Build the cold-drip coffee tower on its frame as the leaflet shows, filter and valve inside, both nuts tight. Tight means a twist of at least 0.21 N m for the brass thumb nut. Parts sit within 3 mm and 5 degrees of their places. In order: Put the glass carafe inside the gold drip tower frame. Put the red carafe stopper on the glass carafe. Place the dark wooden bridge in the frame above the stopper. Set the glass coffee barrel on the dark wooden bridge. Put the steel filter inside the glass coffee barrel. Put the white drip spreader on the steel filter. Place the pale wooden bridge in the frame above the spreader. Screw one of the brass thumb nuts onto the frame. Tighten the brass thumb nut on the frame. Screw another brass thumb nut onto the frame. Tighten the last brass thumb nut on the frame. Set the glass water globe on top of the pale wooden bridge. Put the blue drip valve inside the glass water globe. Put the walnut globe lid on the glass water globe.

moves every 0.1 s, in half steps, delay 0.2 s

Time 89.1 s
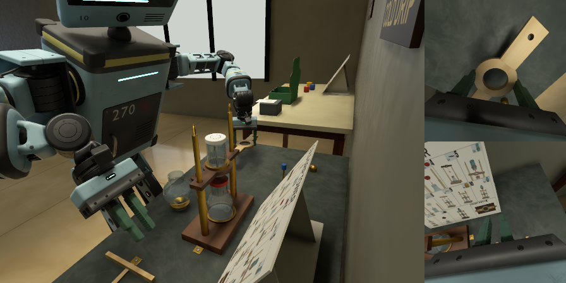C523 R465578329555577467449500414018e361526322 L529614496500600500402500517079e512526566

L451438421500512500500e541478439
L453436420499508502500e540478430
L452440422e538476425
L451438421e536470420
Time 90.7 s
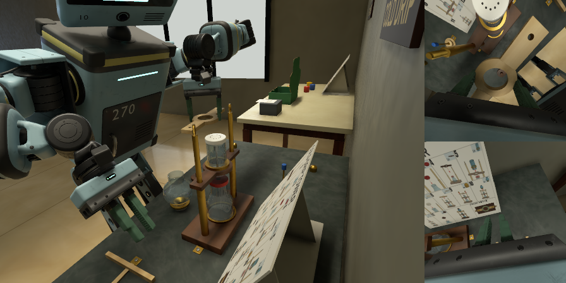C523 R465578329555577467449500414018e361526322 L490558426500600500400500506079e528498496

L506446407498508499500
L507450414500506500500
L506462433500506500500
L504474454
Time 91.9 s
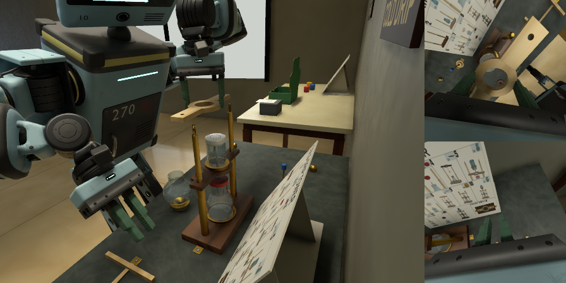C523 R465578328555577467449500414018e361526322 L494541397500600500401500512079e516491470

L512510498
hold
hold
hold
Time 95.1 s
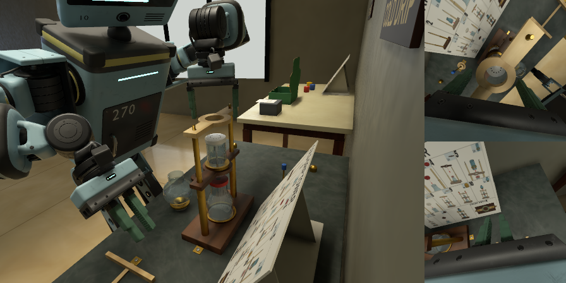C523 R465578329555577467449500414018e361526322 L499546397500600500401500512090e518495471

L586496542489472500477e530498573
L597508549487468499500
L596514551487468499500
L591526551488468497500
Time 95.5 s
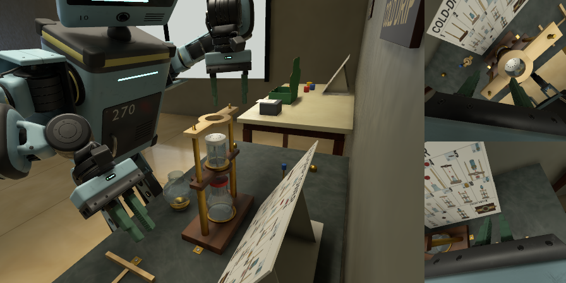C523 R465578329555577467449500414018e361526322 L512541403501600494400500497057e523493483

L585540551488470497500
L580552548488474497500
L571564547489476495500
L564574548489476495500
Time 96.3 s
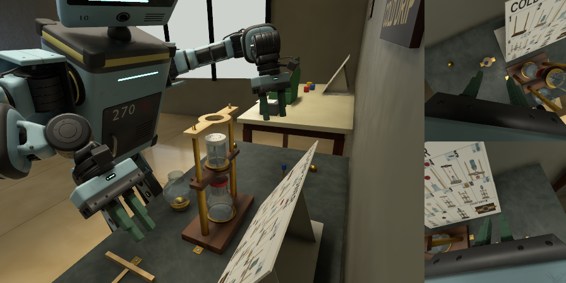C523 R465578329555577467449500414018e361526322 L547562425511597479410500456052e532507513

L561576551494470493500
L560576553494468493500
L560576553494468493500
L560576553494468493500e496530524
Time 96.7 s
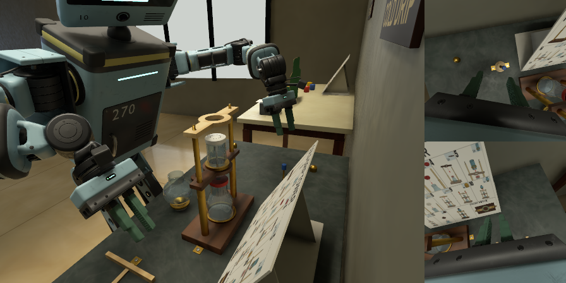C523 R465578329555577467449500414018e361526322 L560579436520595477422501437052e532515523

L560574553495466496500e497528518
L561574556495466496500e496532514
L561574556496466494500
L558570552496468494500
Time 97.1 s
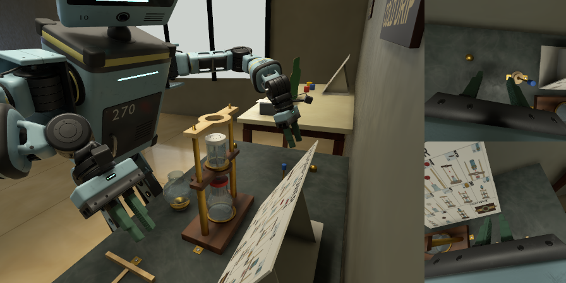C523 R465578329555577467449500414018e361526322 L573596448529593479440501420052e531522529

L552568548496470494500
L541550537496478494500
L527534524497486497500
L514516512499492497500
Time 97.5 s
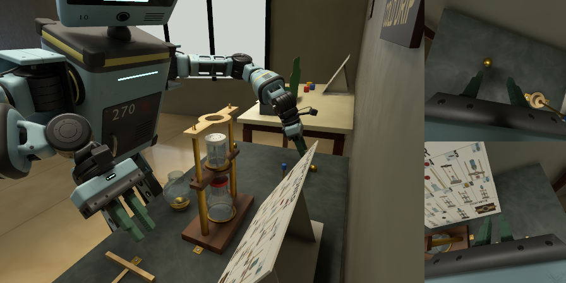C523 R465578329555577467449500414018e361526322 L585612460537591485461500408052e530530530

L505506504
hold
hold
L509518495
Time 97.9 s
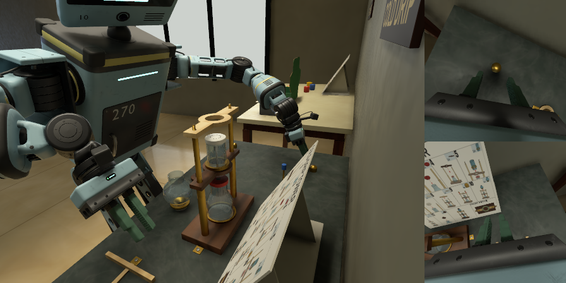C523 R465578329555577467449500414018e361526322 L589616463540590486468500405052e530533529

L517536490
L522546488
L524548490
L521542491500500500500
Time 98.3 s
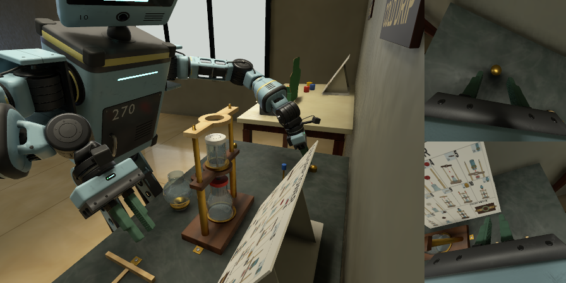C523 R465578329555577467449500414018e361526322 L592622462540591486468500405052e530536526

L518534492
L510520496500500500500e502508479
hold
hold
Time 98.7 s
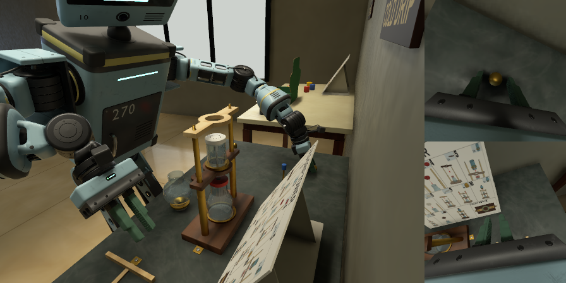C523 R465578329555577467449500414018e361526322 L596630460540591487468500405052e530542519

L502498501500500500460
L500500500500500500460
L500500500500500500460
L500500500500500500470
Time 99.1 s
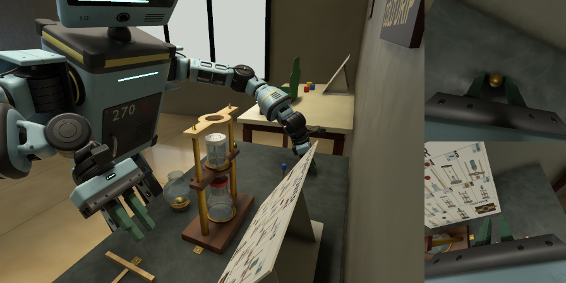C523 R465578329555576467449500414018e361526322 L596630460540591486468500405037e531542518

hold
hold
L500478500
L498454499
L489430489
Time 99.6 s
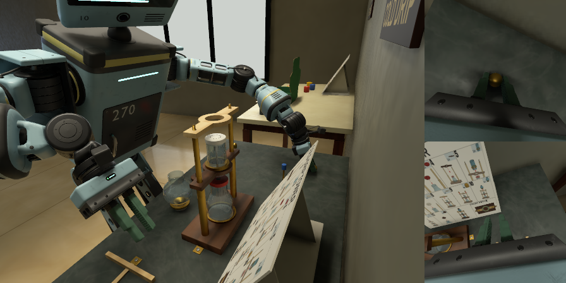C523 R465578329555577467449500414018e361526322 L596630460540591486468500405028e531542518

L476422479500502500500
L460418466500506500500
L447422456500506500500
L444424448500506500500e503456499
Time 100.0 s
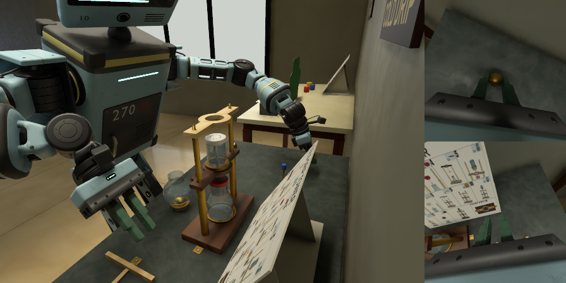C523 R465578329555577467449500414018e361526322 L594617458540591486467500406028e531534522

L442424448502506501500
L442424448502506501500
L439426449499506502500
L442424448499508502500
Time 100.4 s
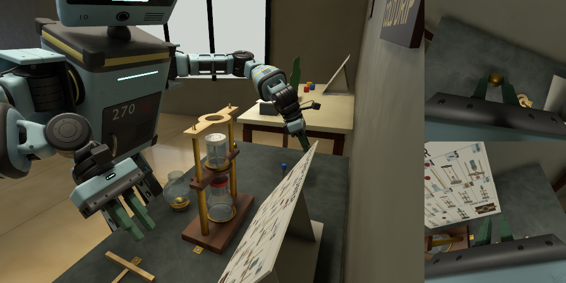C523 R465578328555576467449500414018e361526322 L582600447540590484463500407028e532525523

L441426449500508500500
L438426446500508500500e502458470
L437430448502510501500
L437430448502512501500
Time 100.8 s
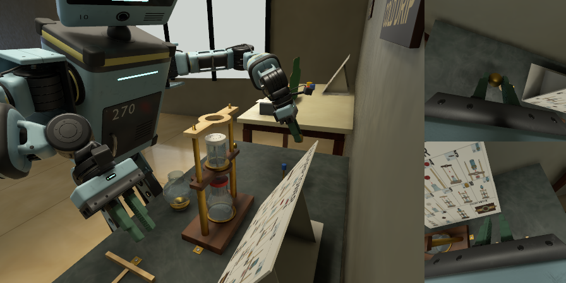C523 R465578329555577467449500414018e361526322 L569583436538591482458500409028e532518520

L435432447500512500500
L432434446500514500500
L430436445500516500500e494464458
L430438445500518500500e491460455
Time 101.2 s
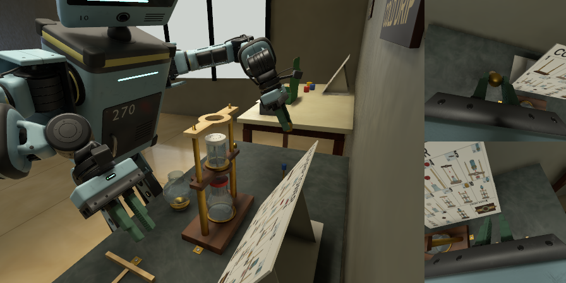C523 R465578329555577467449500414018e361526322 L555568425537591480451500413028e532510512

L427440446500520500500e490466457
L424444444499522502500e486466455
L422448444499524502500e486472451
L419450445500526500500e484474450
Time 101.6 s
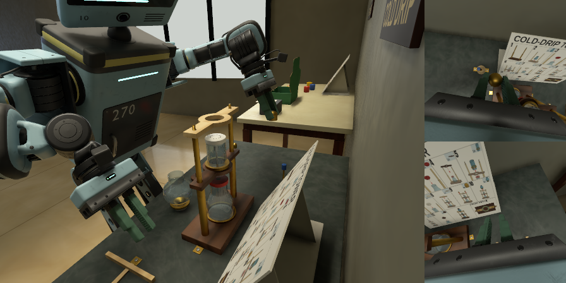C523 R465578329555577467449500414018e361526322 L539555412534591475439501421028e530502503

L416452446500528500500e480472448
L414460447500530500500e480476450
L412466446500532500500
L407470448498532499500
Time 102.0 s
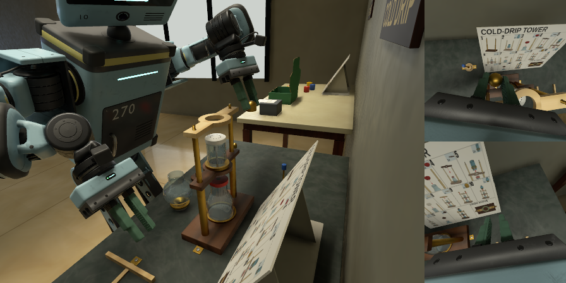C523 R465578329555577467449500414018e361526322 L521543400528591469425500434028e526495492

L403482451500534500500
L406496456500534500500
L410506462499532502500
L426510474499526502500
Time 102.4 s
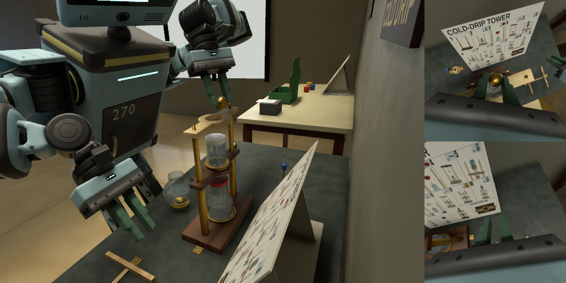C523 R465578329555577467449500414018e361526322 L501537389520591463411501454028e521492480

L452506484500518500500
L475504492
hold
hold
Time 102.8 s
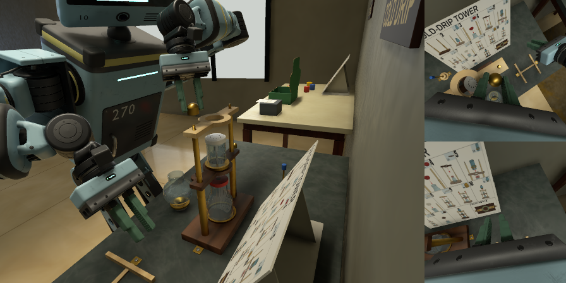C523 R465578328555577467449500414018e361526322 L485539383512591460404500473028e517493471

hold
hold
L508500482
L513502464
L511510463
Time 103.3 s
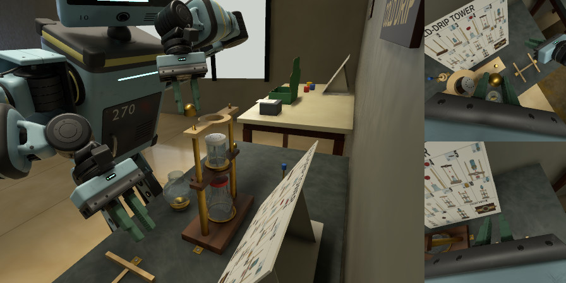C523 R465578329555577467449500414018e361526322 L484539382511591460404500473028e517494471

L507516473
L505512487
hold
hold
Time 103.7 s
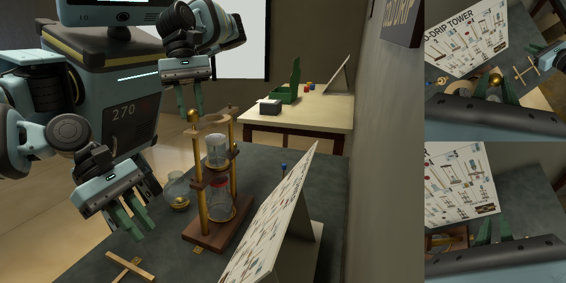C523 R465578328555577467449500414018e361526322 L487541375511591460404500473028e515496466

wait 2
L498500499
L497502501
L499506502
L502510501
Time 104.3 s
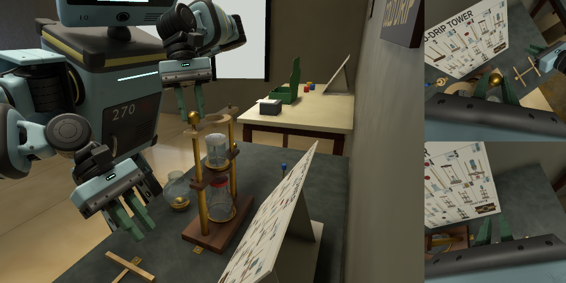C523 R465578329555577467449500414018e361526322 L487542375511591460404500473028e515496466

L500510500
L500512500
L500500500500500500500
hold
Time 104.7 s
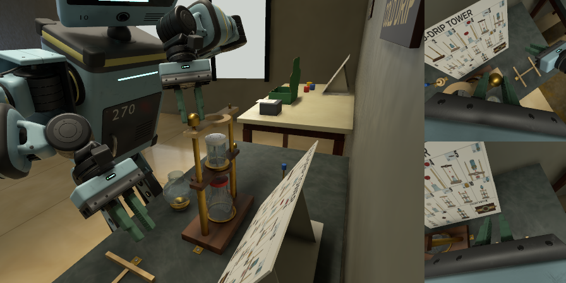C523 R465578329555577467449500414018e361526322 L487543375512591459404500473028e515497466

hold
hold
hold
hold
hold
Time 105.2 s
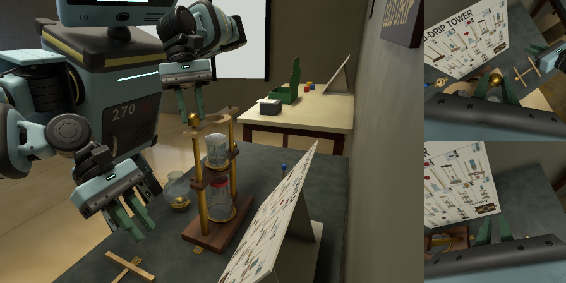C523 R465578329555577467449500414018e361526322 L487543375512591459404500473028e515497466

L500496500
L500492500
hold
L500496500
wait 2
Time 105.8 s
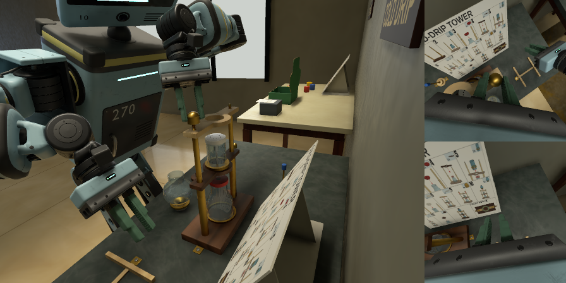C523 R465578329555577467449500414018e361526322 L487542375511591459404500473028e515496466

hold
L498502499
L499504497
L499506497
L500508500
L499510502
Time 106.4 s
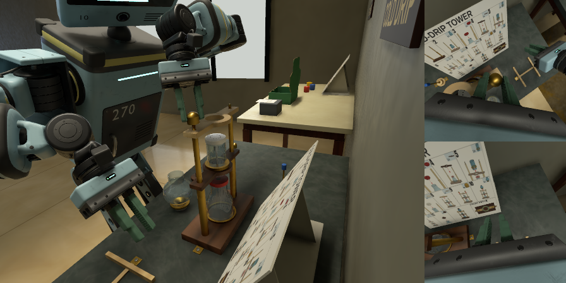C523 R465578329555577467449500414018e361526322 L487542375512591459404500473028e515496466

L502510501
L500510500
L500508500
L500506500
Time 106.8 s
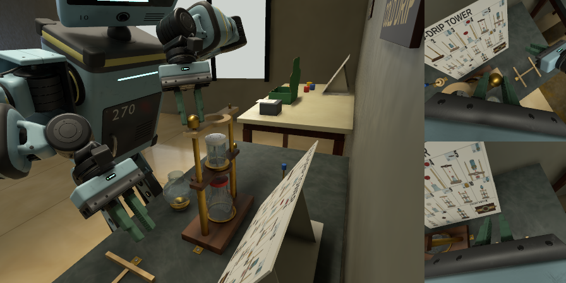C523 R465578329555577467449500414018e361526322 L487544375512591459404500473028e515497466

hold
hold
L500502500502500501511
hold
hold
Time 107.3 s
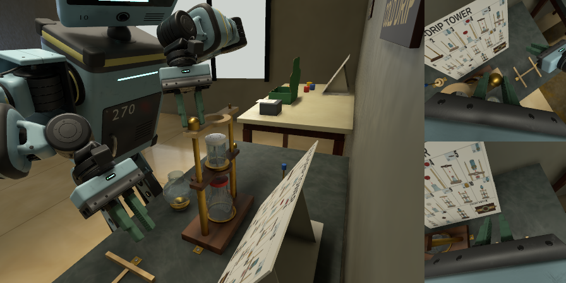C523 R465578329555577467449500414018e361526322 L487545375511591459404500473028e516498466

hold
L500500500506500502500
L500502500517500505500
L499502502526500506500
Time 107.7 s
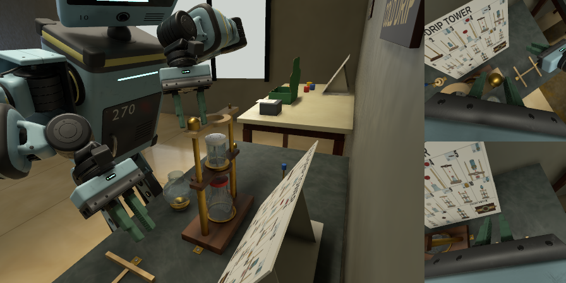C523 R465578329555577467449500414018e361526322 L487545375511591460404500473039e515498465

L497502501527500507500
L499500502527500507500
L499502502527500507500
L499502502527500507500
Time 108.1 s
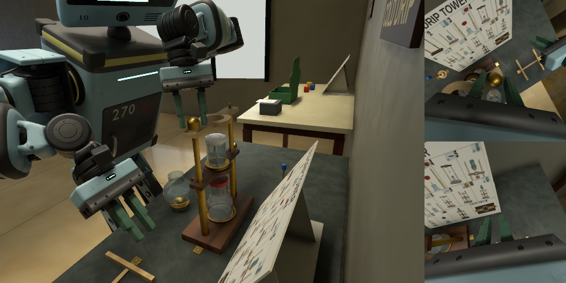C523 R465578328555577467449500414018e361526322 L486546375507597475404500473039e511498460

L499502502527500507500
L500502500521500507500e474514470
hold
hold
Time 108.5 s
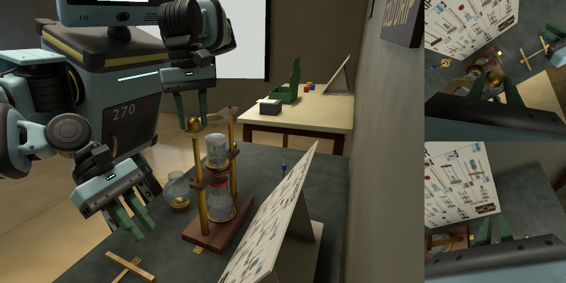C523 R465578329555577467449500414018e361526322 L486546376501600496404500473039e504499452

hold
hold
L499498502
L501498503500492500500
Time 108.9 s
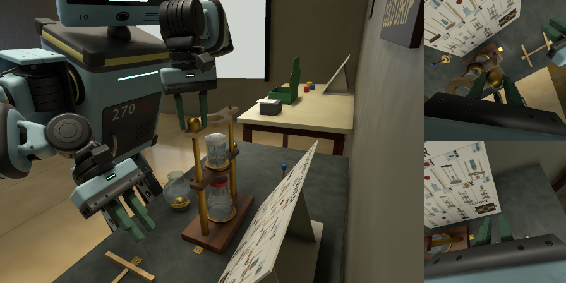C523 R465578329555577467449500414018e361526322 L486546376499600500404500473039e503500450

L501500503502454501500
L500500500502428501485
L500500500500484500500
L500500500500558500500
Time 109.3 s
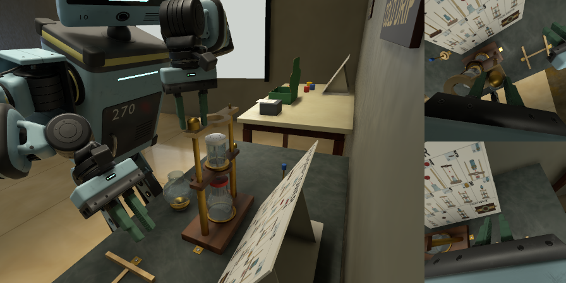C523 R465578329555577467449500414018e361526322 L486546376499600500409500459039e503500450

L502500501500594500500
L502500501498602499500
L500500500498600499500
L500500500500600500500
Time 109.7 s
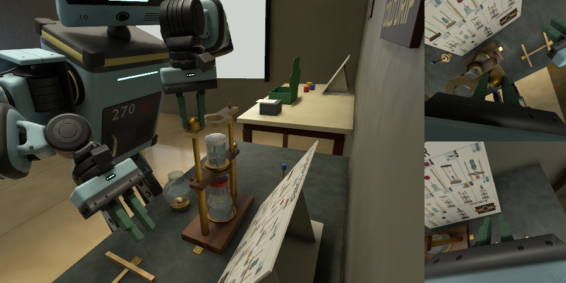C523 R465578328555577467449500414018e361526322 L486546376499600501402499482028e503501450

L500500500500600500500
L500500500500600500500
L500500500498600499500
L500500500498600499500
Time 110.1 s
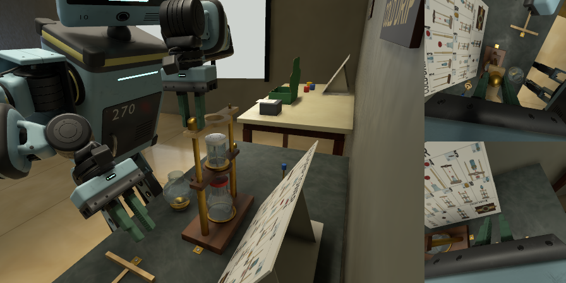C523 R465578329555577467449500414018e361526322 L486546376500600500416499554028e503503450

L499500502500600500500
L499500502500600500500
L499500502500600500500
L499500502498602499500
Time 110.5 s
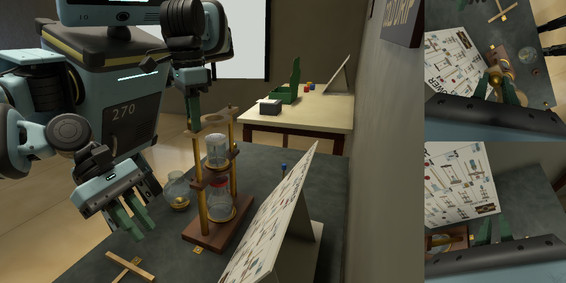C523 R465578328555577467449500414018e361526322 L487546376499600500476500597028e504504450

L499500502498600499500
L499500502500600500500
L498500504500600500500
L498500504500600500500
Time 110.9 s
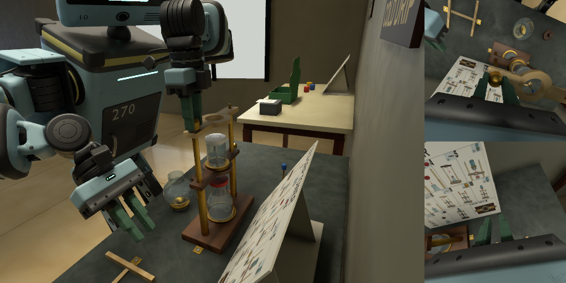C523 R465578328555577467449500414018e361526322 L487546375500600500549501587028e504505450

L498500504500600500500
L498500504500586500510
L500500504502514501508
L501500503502434501500
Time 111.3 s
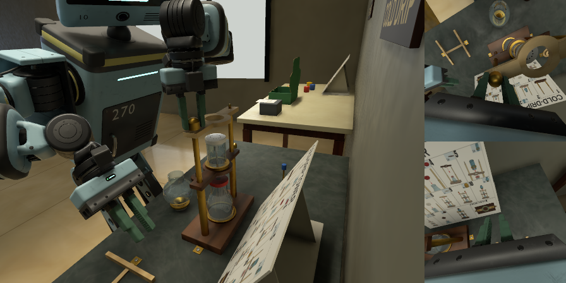C523 R465578328555577467449500414018e361526322 L486546375499600499595501530028e504507449

L500500500500398500500
L498500499500392500500
L500500500500390500500
L500500500500390500500
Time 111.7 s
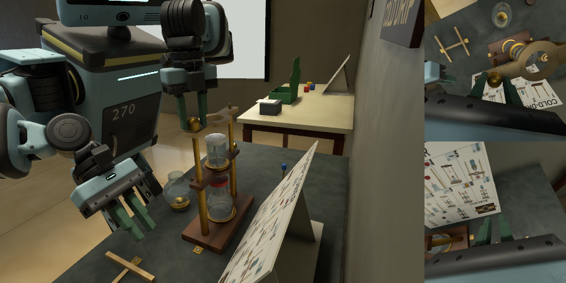C523 R465578329555577467449500414018e361526322 L486546376499600500583501555036e504506450

L500500500500390500500
L500500500500390500500
L500500500500390500500
L500500500500390500500
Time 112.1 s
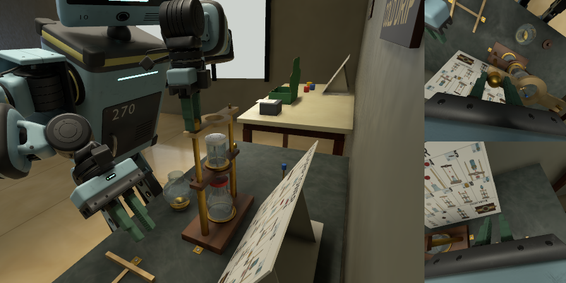C523 R465578329555577467449500414018e361526322 L486546376500600500516500599036e504505450

L500500500499390502500
L500500500499390502500
L500500500502390501500
L500500500502390501500
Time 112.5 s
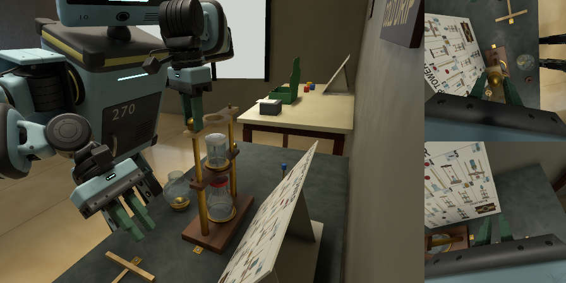C523 R465578329555577467449500414018e361526322 L486546376500600500438500578036e504504450

L500500500500390500500
L500500500500390500500e500484504
L500500500500390500500
L500500500500390500500
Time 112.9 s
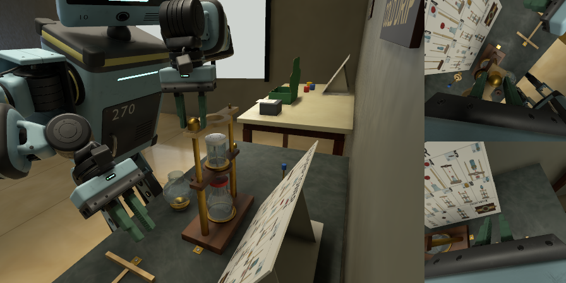C523 R465578328555577467449500414018e361526322 L486546376500600500400500507036e503502450

L500500500502390501500
L500500500502390501500
L500500500500390500500e500496500
L500500500500390500500
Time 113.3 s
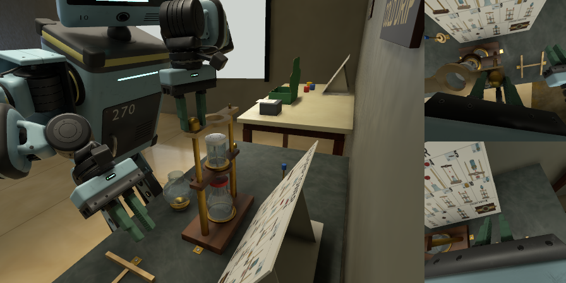C523 R465578329555577467449500414018e361526322 L486546376499600501427500431036e503500450

L500500500500390500500e501502498
L500500500502390501500
L500500500502390501500
L500500500500390500500e500496500
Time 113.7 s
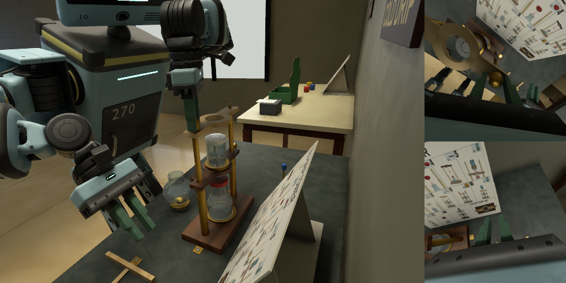C523 R465578329555577467449500414018e361526322 L486546376499600500501500400036e503499451

L500500500500390500500
L500500500500398500500
L500498500500436500500
L500500500502478501500
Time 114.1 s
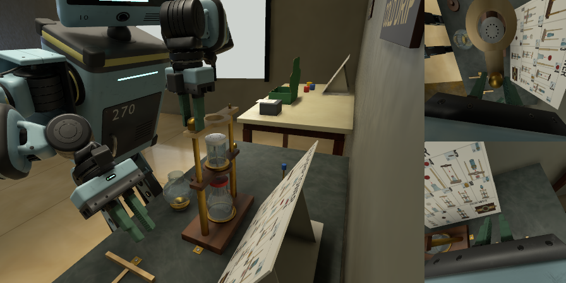C523 R465578329555577467449500414018e361526322 L486546376499600500575501433036e503498451

hold
L500500500500500500500
hold
hold
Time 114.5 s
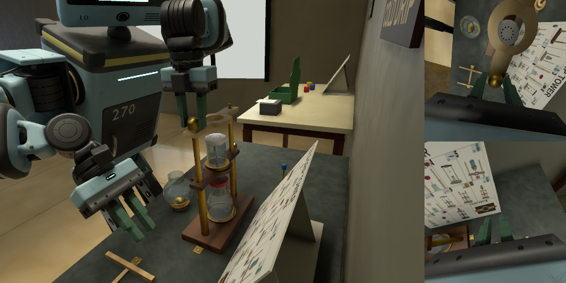C523 R465578329555577467449500414018e361526322 L486546376499600501591501458036e502497451

L500500500500546500488
L500500500498592499500
L500500500498608499500
L497500501500610500500
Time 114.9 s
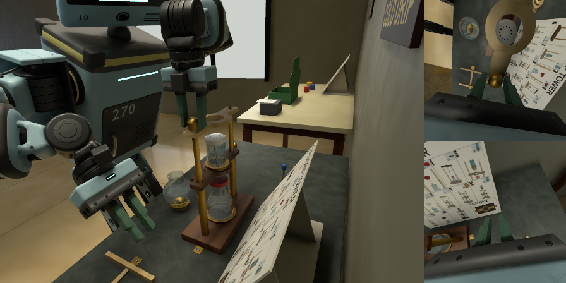C523 R465578329555577467449500414018e361526322 L486546376499600500584501446032e502498451

L497500501500612500500
L497500501499610502500
L497500501499610502500
L497500503498610499500
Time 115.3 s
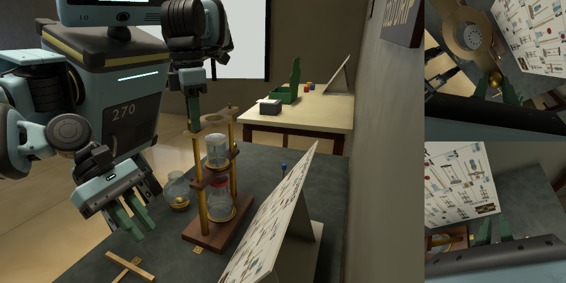C523 R465578328555577467449500414018e361526322 L487546376499600500517500401028e503500450

L497500503498610499500
L498500504499610502500
L498500504499610502500
L498500504500610500500
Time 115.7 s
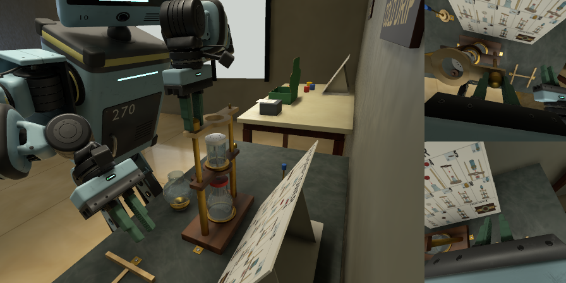C523 R465578328555577467449500414018e361526322 L487546375499600500439500421028e503502450

L498500504500610500500
L498500504500610500500
L500500504500610500500
L500500504500610500500
